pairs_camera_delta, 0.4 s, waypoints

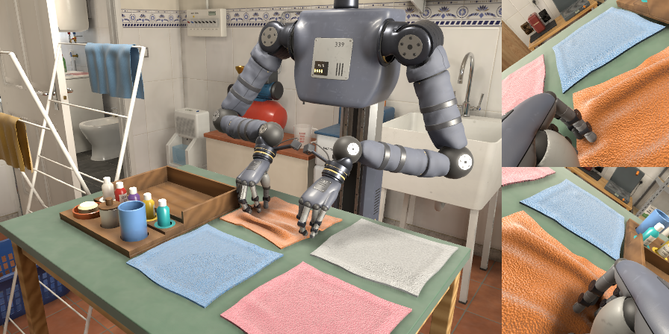R 19 115 1205, 8 98 19, -65 20 -73, 33, tips 15 11 124, 21 49 125, 4 70 125, -13 56 123, -28 51 109. L 143 153 1091, -12 92 37, 65 -20 73, 35, tips 15 -11 124, 21 -54 126, 4 -68 125, -12 -48 122, -28 -90 109. Base. Camera 507, -1 -95 -32

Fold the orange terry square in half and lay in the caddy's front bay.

R: position x=+0 y=+3 z=+2 rotation rx=+0.2 ry=+0.1 rz=+0.0 grip=-33 thumb thumb_x=+4 thumb_y=+48 thumb_z=-14 index index_x=-2 index_y=-22 index_z=-11 middle middle_x=+0 middle_y=-14 middle_z=-4 ring ring_x=+1 ring_y=-5 ring_z=-3 little little_x=+1 little_y=+2 little_z=+0 | L: position x=+0 y=+3 z=+1 rotation rx=+0.0 ry=+0.0 rz=-0.1 grip=-10 thumb thumb_x=+0 thumb_y=-6 thumb_z=+0 index index_x=+0 index_y=+6 index_z=-1 middle middle_x=+0 middle_y=+1 middle_z=+0 ring ring_x=+0 ring_y=-3 ring_z=-1 little little_x=+0 little_y=+0 little_z=+0 | base forward=+0 left=+0 turn_left=+0.0
